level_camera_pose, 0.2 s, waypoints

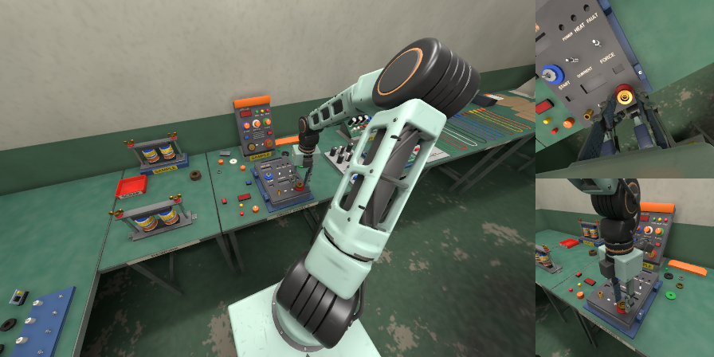R 145 585 543, 0 100 -1, 100 0 9, 41. Base. Camera 682, 0 72 69, 100 0 0
R536646386500600499600500509041 B500500500

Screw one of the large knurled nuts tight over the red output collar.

R536646386500600499600500508041
